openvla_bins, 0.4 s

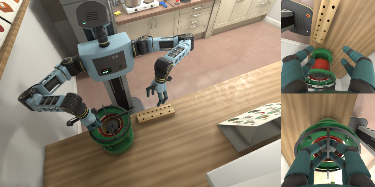R -228 162 757, 22 56 80, -44 -67 59, 0, tips 19 -8 130, 19 8 130, -19 8 131, -19 -8 131. L 85 29 831, -11 72 68, 61 59 -53, 69, tips 19 43 131, 19 -43 131, -19 -43 131, -19 43 131. Base. Camera 1650, -9 -62 -78

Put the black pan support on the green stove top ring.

129 136 137 133 129 123 0 128 128 129 128 128 128 128 128 128 128 128 128 128 128 128 128 128 128 160 128 128 128 128 128 128 128 128 128 128 128 128 128 128 128
